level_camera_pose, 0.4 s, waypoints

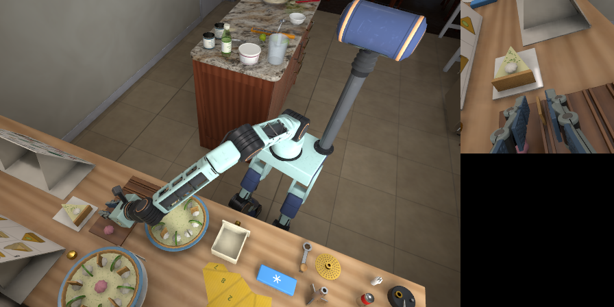R -424 900 444, -74 60 32, 40 0 92, 26. Base. Camera 979, 2 78 62, 100 -3 0
R394725361426560532540500592026 B500500500

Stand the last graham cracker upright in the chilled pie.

R393731361426560532540500592014
